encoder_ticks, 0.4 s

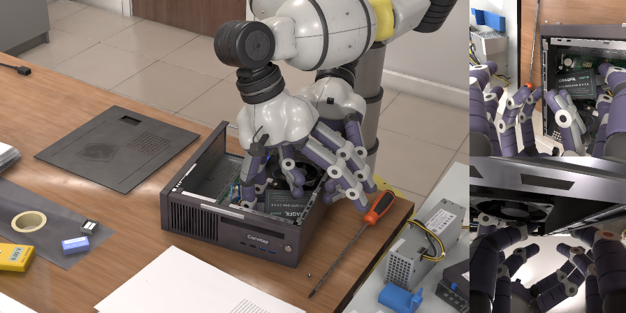R joints 85 -15 -107 63 28 -52 -6, 896 361 104, 79 35 -50, -43 90 -5, 36, tips 29 -32 234, 29 30 234, -29 32 234, -29 -32 234. L joints 81 6 -68 30 -131 109 -57, 927 368 92, -15 39 -91, 22 -88 -42, 202, tips 30 117 234, 29 -115 234, -29 -115 235, -29 116 235. Torso joints 592. Camera 1924 925 930, -67 -50 -55, -61 79 2
3010,1879,831,2764,2368,1460,1981,36,29,-32,234,29,30,234,-29,32,234,-29,-32,234,2971,2120,1269,2389,555,3283,1395,202,30,117,234,29,-115,234,-29,-115,235,-29,116,235,592

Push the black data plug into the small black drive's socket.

3010,1878,830,2765,2367,1459,1982,37,30,-32,235,29,31,234,-29,32,234,-29,-32,234,2976,2106,1273,2357,561,3269,1381,201,30,116,235,29,-115,235,-29,-115,234,-29,113,236,592
